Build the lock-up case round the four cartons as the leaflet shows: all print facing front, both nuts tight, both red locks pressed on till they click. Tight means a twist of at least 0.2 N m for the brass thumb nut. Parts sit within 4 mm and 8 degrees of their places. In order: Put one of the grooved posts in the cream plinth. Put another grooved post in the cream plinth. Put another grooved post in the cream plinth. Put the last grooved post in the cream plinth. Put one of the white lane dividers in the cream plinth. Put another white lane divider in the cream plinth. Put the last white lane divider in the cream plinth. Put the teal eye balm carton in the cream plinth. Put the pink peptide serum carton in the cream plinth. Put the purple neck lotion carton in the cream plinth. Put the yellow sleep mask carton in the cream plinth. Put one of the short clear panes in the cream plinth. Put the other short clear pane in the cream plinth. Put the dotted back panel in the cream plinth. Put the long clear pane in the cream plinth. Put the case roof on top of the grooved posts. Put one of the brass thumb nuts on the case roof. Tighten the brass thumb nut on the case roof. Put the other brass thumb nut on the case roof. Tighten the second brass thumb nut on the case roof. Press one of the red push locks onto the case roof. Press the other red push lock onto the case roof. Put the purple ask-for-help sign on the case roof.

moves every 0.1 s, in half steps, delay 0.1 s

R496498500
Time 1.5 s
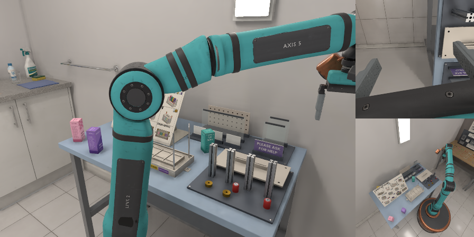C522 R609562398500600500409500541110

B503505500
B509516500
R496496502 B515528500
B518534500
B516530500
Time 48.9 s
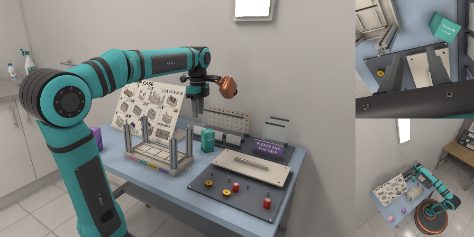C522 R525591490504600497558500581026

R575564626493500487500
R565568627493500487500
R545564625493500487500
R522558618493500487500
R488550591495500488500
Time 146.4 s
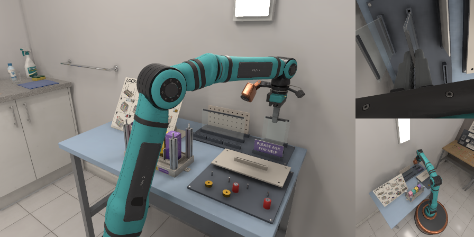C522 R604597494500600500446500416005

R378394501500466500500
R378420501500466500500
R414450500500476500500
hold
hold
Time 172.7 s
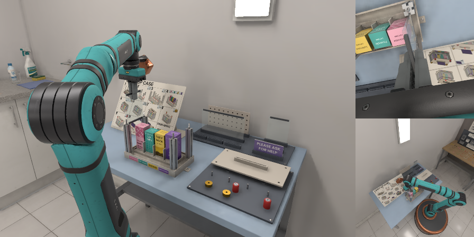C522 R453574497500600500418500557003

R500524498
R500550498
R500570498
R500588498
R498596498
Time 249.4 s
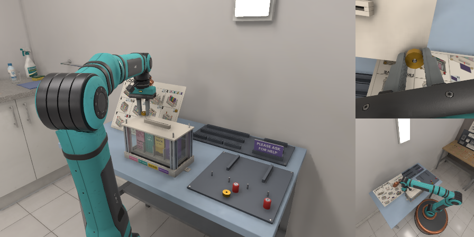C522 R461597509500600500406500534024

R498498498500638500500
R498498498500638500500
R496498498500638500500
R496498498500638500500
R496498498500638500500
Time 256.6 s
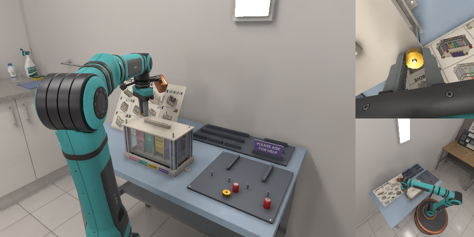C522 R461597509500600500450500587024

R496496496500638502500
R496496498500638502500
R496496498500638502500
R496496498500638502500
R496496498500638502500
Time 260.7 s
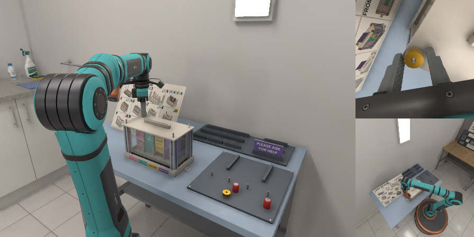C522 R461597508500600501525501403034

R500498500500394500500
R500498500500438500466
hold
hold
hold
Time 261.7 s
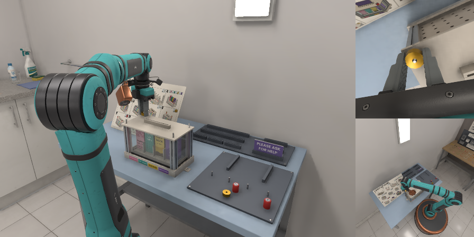C522 R461597509500600500563501423024

R498498498498638500500
R498498498498640500500
R498498498500640500500
R498496498500640500500
R498496496500638500500
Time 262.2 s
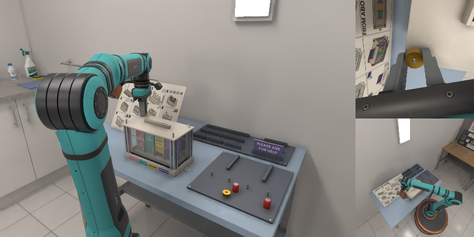C522 R461597509500600500469500405024

R498496496500638500500
R498496496500638500500
R498496496500640500500
R498496496500640500500
R498496496500640500500
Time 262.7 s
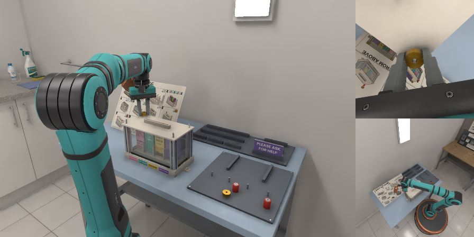C522 R461597509500600500403500476024

R498496496500640500500
R498496496500640500500
R498496496500634500500
R498496496500598500500
R496496496500554500500
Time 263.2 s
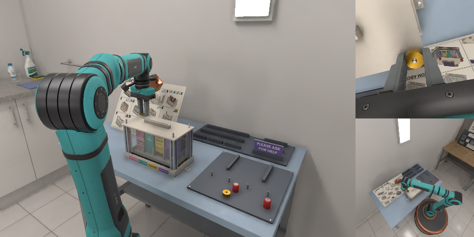C522 R461597509500600500427500569024

hold
hold
hold
hold
R496496496500518502500
R496496496500530502500
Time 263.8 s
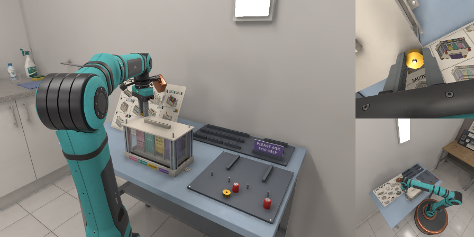C522 R461597509500600500438500578024

R496496496500530502500
R498496496500518500510
hold
R498496498
hold
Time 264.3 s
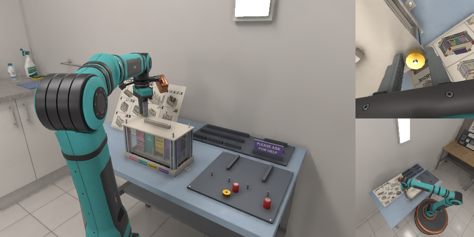C522 R461597508500600500450500586034

R500496500
R500484498
R500468496
R505456492500496500500
R511452485500490500500
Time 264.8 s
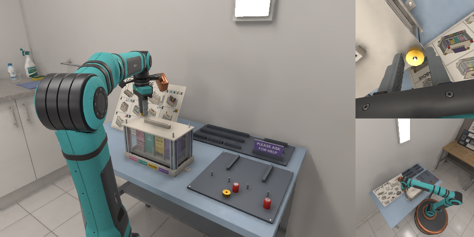C522 R461594508500600500450500586034

R529452464500474500500
R548456443500458500500
R570464417500438500500
R587472398500424500512
R596484386500414500500
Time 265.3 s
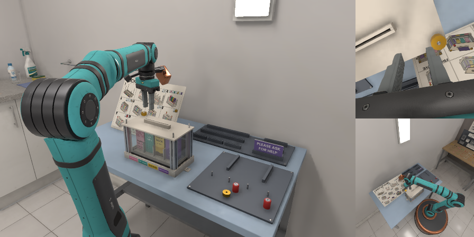C522 R472585496500600500425500566040

R600492383500412500500
R601500381500410500500
R600508383500410498500
R598514385500412498500
R596516388500414498500
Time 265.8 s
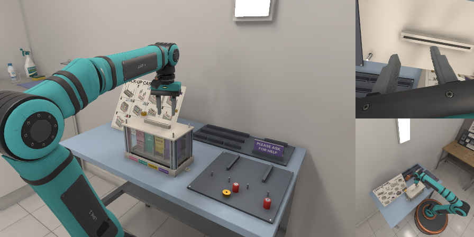C522 R492585472499600501400499507046

R594522390498416498500
R594524390498418498500
R592532390498418498500
R594536392498418498500
R594542392498418498500
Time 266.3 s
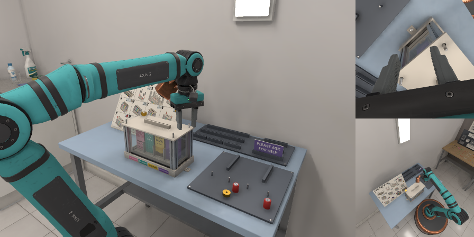C522 R510590452499600501411499454046

R594550390498418498500
R596558390498418498500
R594570390498418498500
R589582398498424498500
R577592409498434498500
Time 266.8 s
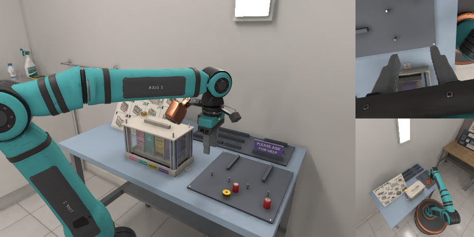C522 R529602430499600501453501412046

R561596426498446498500
R544592447496462498500
R528582466496476498500
R515564481498488498500
R507542490498494498500
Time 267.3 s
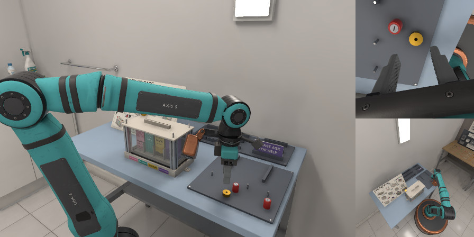C522 R540620417499600500484500401046

R502522494
hold
R498502498
hold
hold
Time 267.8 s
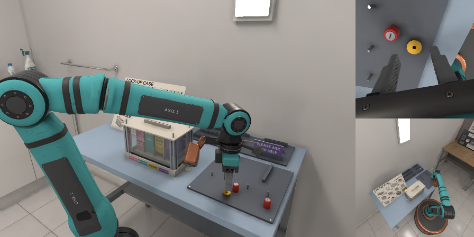C522 R540625416500600500486500401046

R500514500
R500530500
R500546500
R498550500
R498542498
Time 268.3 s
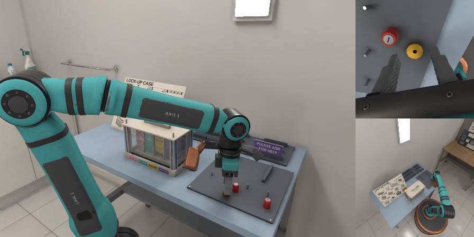C522 R540630417500600500486500401046

R498532498
R500516498
hold
hold
R498500498500500500460
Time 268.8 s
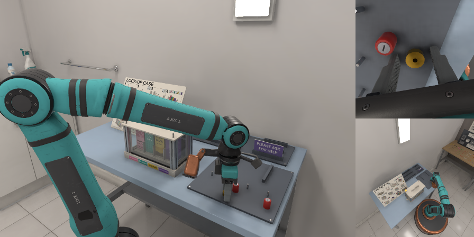C522 R540636417500600500486500401046

R498500498500500500460
R498498498500500500466
hold
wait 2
R498488500
R496474502
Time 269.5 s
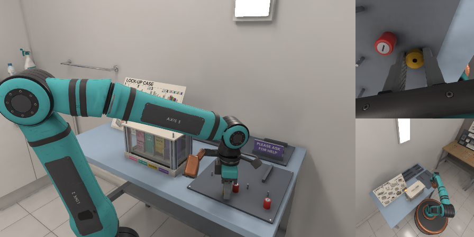C522 R540636416500600500486500401025

R489458511502494500500
R480444525502488500500
R467424548502478500500
R453408567500470500500
R444396584500464500500
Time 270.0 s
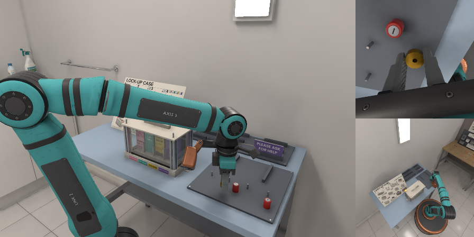C522 R538627420500600500491500400025

R439390594502460500500
R439392604502458500500
R438396610502456500500
R438400614502456500500
R440406618502456502500
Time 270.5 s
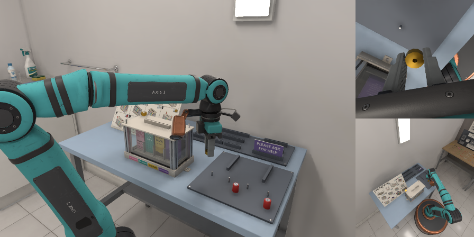C522 R524603442501600499522499403025

R444416618502458502500
R448426615502460502500
R457442601502466502500
R464454586502472502500
R475470564502480502500
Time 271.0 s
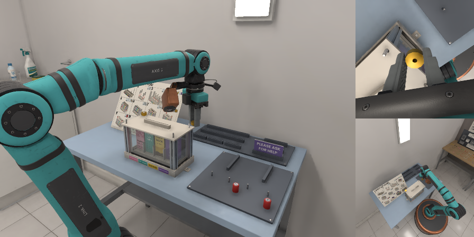C522 R515589464500600499547499412025

R483480545502486500500
R490490525502492500500
hold
hold
hold
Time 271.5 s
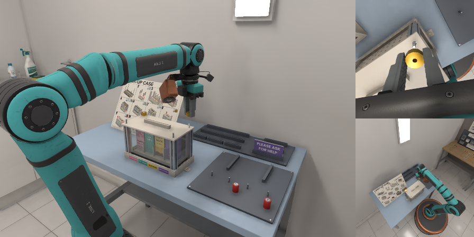C522 R511585474500600500556500417025

hold
R498510498
R498522500
R498534500
R500536500
R500530498
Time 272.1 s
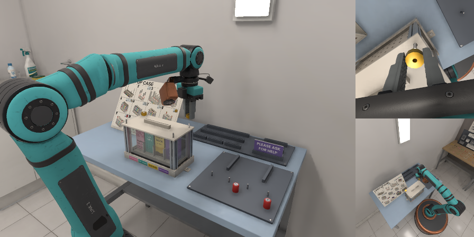C522 R511588474500600500556500417025

R500522498
R498514498
R498512498
hold
hold
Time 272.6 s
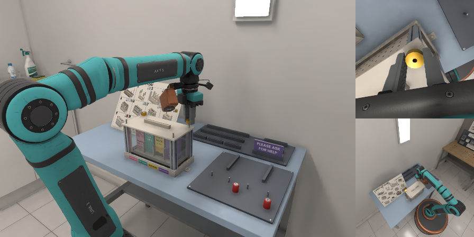C522 R511593474500600500556500417025

hold
hold
R500504498
R500510498
R498514500
R498512500500508500500
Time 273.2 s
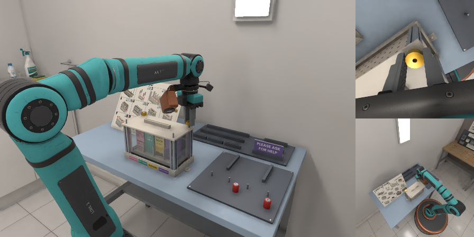C522 R511595474500600500556500417025

R498508498500544500500
R498504498500588500500
R498500500500620500500
R498500500500634500500
R498500500500638500500
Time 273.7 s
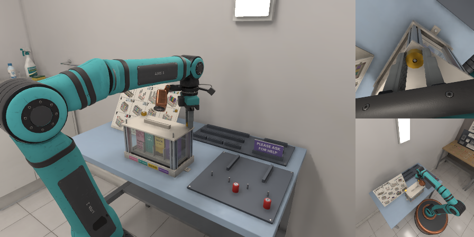C522 R511596474500600500500500400024

R498500500500638500500
R498500500500638500500
R498500500500638500500
R498500500500638500500
R498500500500640500500
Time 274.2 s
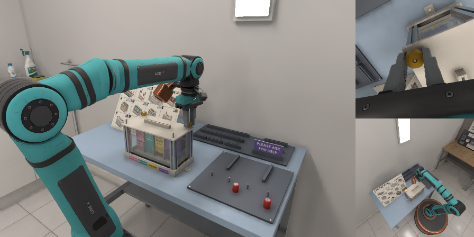C522 R511596473500600500416500446024

R498500500500640500500
R498500500500638500500
R498500502500638500500
R498500502500638500500
R498500502500638500500
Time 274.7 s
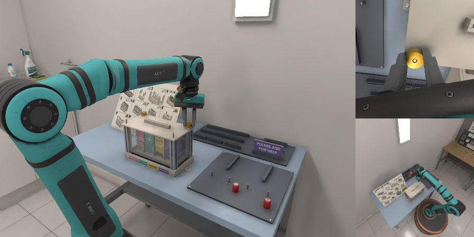C522 R511596473500600500409500542024

R498500502500638500500
R498500502500638500500
R500500502500640500500
R500500502500640500500
R500500500500640500500
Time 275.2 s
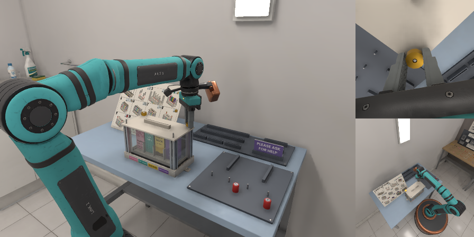C522 R511596474500600500477500597024

R500500500500638500500
R500500500500638500500
R500500500500638500500
R500500500500638500500
R500500500500638500500
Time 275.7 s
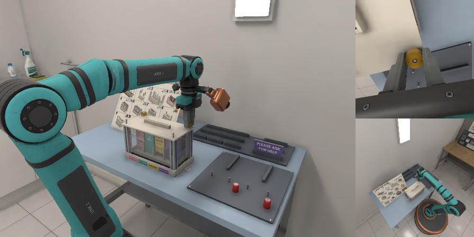C522 R511596474500600500577500564024

R500500500500638500500
R500500500500638500500
R500500500500640502500
R500500500500620502500
R500500500500576500500
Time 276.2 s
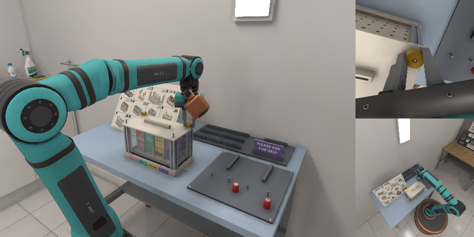C522 R511596474500600500598500480024

R498500500500534500510
hold
hold
hold
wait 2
R500498498500456500500
